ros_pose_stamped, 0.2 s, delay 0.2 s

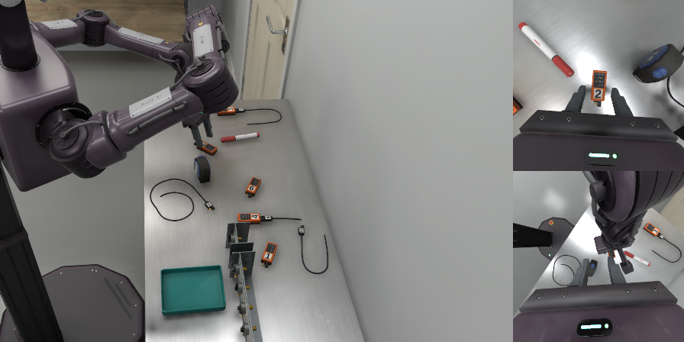R 503 -20 263, -5 28 -96, 98 21 1, 34. L 552 1 46, 12 -29 -95, -93 -37 0, 48. Base. Camera -180 -1011 1182, 49 50 -71, 78 -62 10
right_pose: {position: {x: 0.5027, y: -0.0201, z: 0.2634}, orientation: {x: -0.621, y: -0.771, z: -0.092, w: 0.108}}
right_gripper: {position: 0.0339}
left_pose: {position: {x: 0.5519, y: 0.0013, z: 0.0459}, orientation: {x: 0.819, y: -0.552, z: 0.132, w: 0.089}}
left_gripper: {position: 0.0478}
base: {forward: 0.0000, left: 0.0000, turn_left: 0.000}

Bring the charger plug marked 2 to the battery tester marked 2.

right_pose: {position: {x: 0.5026, y: -0.0199, z: 0.2635}, orientation: {x: -0.621, y: -0.771, z: -0.093, w: 0.108}}
left_pose: {position: {x: 0.5464, y: 0.0118, z: 0.0840}, orientation: {x: 0.843, y: -0.497, z: 0.167, w: 0.120}}
left_gripper: {position: 0.0368}
base: {forward: -0.0001, left: 0.0000, turn_left: 0.000}
